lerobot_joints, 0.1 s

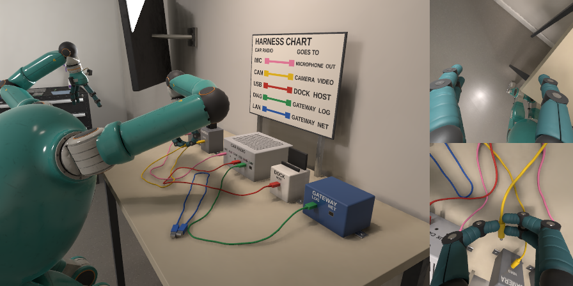R joints 136 67 -77 112 -71 102 150, 457 -154 69, 2 -15 -99, -28 95 -15, 4, tips 0 -11 129, 12 9 130, -12 11 131. L joints 141 125 -65 126 -66 111 -35, 340 419 165, 24 9 -97, 33 -94 0, 126, tips 0 75 145, 12 -74 147, -12 -74 147. Torso joints 304. Base. Camera -184 -991 432, 65 69 -31, 73 -68 0
{"right_j1.pos": 135.9, "right_j2.pos": 66.8, "right_j3.pos": -77.4, "right_j4.pos": 112.3, "right_j5.pos": -71.1, "right_j6.pos": 102.0, "right_j7.pos": 149.8, "right_grip.pos": 3, "right_thumb_x.pos": 0.0, "right_thumb_y.pos": -11.1, "right_thumb_z.pos": 128.5, "right_index_x.pos": 11.5, "right_index_y.pos": 9.5, "right_index_z.pos": 130.3, "right_middle_x.pos": -11.5, "right_middle_y.pos": 10.8, "right_middle_z.pos": 130.5, "left_j1.pos": 140.7, "left_j2.pos": 125.2, "left_j3.pos": -65.2, "left_j4.pos": 125.7, "left_j5.pos": -66.5, "left_j6.pos": 110.9, "left_j7.pos": -35.1, "left_grip.pos": 100, "left_thumb_x.pos": 0.0, "left_thumb_y.pos": 75.1, "left_thumb_z.pos": 145.4, "left_index_x.pos": 11.5, "left_index_y.pos": -74.1, "left_index_z.pos": 146.5, "left_middle_x.pos": -11.5, "left_middle_y.pos": -74.1, "left_middle_z.pos": 146.5, "t1.pos": 304.3, "forward.pos": 0.0, "left.pos": 0.0, "turn_left.pos": 0.0}

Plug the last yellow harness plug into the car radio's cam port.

{"right_j1.pos": 138.8, "right_j2.pos": 73.1, "right_j3.pos": -83.9, "right_j4.pos": 112.3, "right_j5.pos": -70.7, "right_j6.pos": 102.6, "right_j7.pos": 153.4, "right_grip.pos": 0, "right_thumb_x.pos": 0.0, "right_thumb_y.pos": -3.7, "right_thumb_z.pos": 123.8, "right_index_x.pos": 11.5, "right_index_y.pos": 2.9, "right_index_z.pos": 126.5, "right_middle_x.pos": -11.5, "right_middle_y.pos": 3.1, "right_middle_z.pos": 126.6, "left_j1.pos": 140.6, "left_j2.pos": 125.2, "left_j3.pos": -65.4, "left_j4.pos": 125.8, "left_j5.pos": -66.6, "left_j6.pos": 110.8, "left_j7.pos": -35.1, "left_grip.pos": 100, "left_thumb_x.pos": 0.0, "left_thumb_y.pos": 75.2, "left_thumb_z.pos": 145.4, "left_index_x.pos": 11.5, "left_index_y.pos": -74.1, "left_index_z.pos": 146.5, "left_middle_x.pos": -11.5, "left_middle_y.pos": -74.1, "left_middle_z.pos": 146.5, "t1.pos": 305.3, "forward.pos": 0.0, "left.pos": 0.0, "turn_left.pos": 0.0}
